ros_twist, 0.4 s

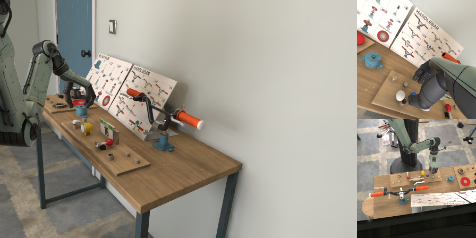R 209 458 123, 1 2 -100, 91 40 1, 46, tips 20 23 149, 31 89 150, 8 88 150, -13 49 80. Base. Camera 459 -721 498, 16 93 -33, 99 -13 11

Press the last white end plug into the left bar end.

twist: {linear: {x: -0.033, y: 0.011, z: -0.085}, angular: {x: -0.06, y: -0.01, z: -0.01}}
gripper: {position: 0.046}
thumb: {thumb_x: 0.000, thumb_y: 0.000, thumb_z: 0.000}
index: {index_x: 0.000, index_y: 0.000, index_z: 0.000}
middle: {middle_x: 0.000, middle_y: 0.000, middle_z: 0.000}
ring: {ring_x: 0.000, ring_y: 0.000, ring_z: 0.000}
cmd_vel: {linear: {x: 0.000, y: 0.000}, angular: {z: 0.000}}
